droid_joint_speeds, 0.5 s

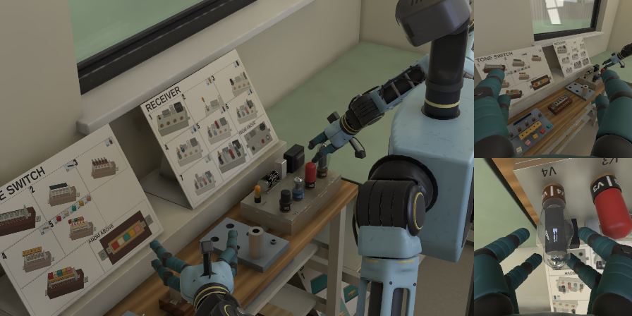R joints 23 94 -63 110 23 -29 -6, 449 -492 132, 62 -18 -77, 32 95 3, 57, tips 18 -36 130, 19 38 131, -19 22 129, -19 -22 129. L joints -13 26 59 117 -61 91 -143, 362 374 420, 63 -77 -7, -78 -63 -2, 112, tips 19 66 131, 19 -66 131, -19 -66 131, -19 66 131. Torso joints 809. Base. Camera -176 1293 1241, 38 -77 -52, -90 -43 -2

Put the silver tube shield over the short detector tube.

[0.03, 0.29, 0.01, 0.46, -0.02, -0.12, 0.11, 0.53, 0.000, 0.008, 0.002, 0.000, -0.017, 0.001, 0.000, 0.005, 0.002, 0.000, -0.006, 0.002, 0.00, 0.00, 0.00, 0.00, 0.00, 0.00, 0.00, 0.00, 0.000, 0.000, 0.000, 0.000, 0.000, 0.000, 0.000, 0.000, 0.000, 0.000, 0.000, 0.000, 0.000, 0.000, 0.000, 0.000]
